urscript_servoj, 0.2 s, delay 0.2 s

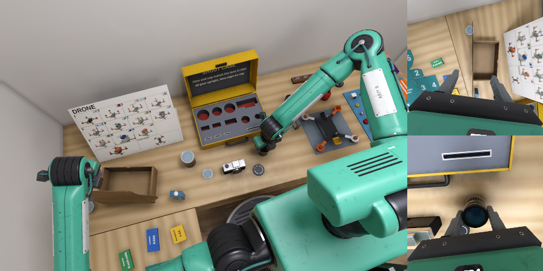R joints 100 19 -127 122 -101 57 -76, 400 -60 52, 0 0 -100, 0 -100 0, 53. L joints 132 96 -107 116 -96 112 -103, 401 583 343, 11 18 -98, 86 -50 0, 72. Torso joints 653. Base. Camera 98 259 1097, 40 -8 -91, -35 -93 -8
servoj([1.7467, 0.3252, -2.2193, 2.1337, -1.7561, 0.9863, -1.3343]) # right
rq_move(133) # right
servoj([2.3097, 1.6796, -1.8673, 2.0196, -1.6669, 1.9536, -1.8063]) # left
rq_move(89) # left
set_torso([0.653])
set_base([0.000, 0.000, 0.0000])

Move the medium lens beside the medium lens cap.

servoj([1.7444, 0.3243, -2.2210, 2.1322, -1.7576, 0.9858, -1.3341]) # right
rq_move(100) # right
servoj([2.3101, 1.6789, -1.8667, 2.0196, -1.6663, 1.9547, -1.8059]) # left
set_base([0.000, 0.000, 0.0001])
